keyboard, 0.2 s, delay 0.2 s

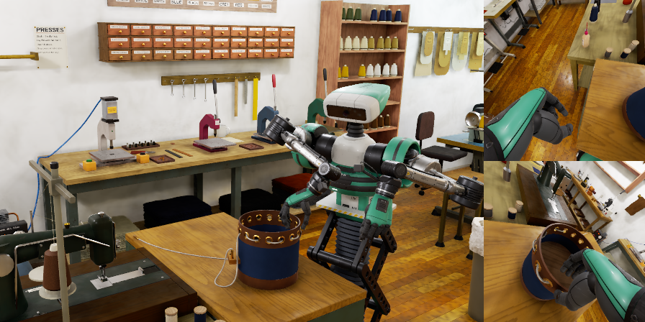R 195 655 1643, 0 100 -1, -98 0 19, 36, tips 15 20 124, 21 72 126, 4 71 125, -12 72 122, -27 75 109. L 385 613 1479, -23 89 40, 23 -35 91, 8, tips 15 -31 124, 15 -63 126, 7 -44 74, -10 -40 66, -22 -39 59. Base. Camera 1708, 0 25 97, 100 -2 0

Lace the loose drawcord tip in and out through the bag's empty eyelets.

R> r22 x1
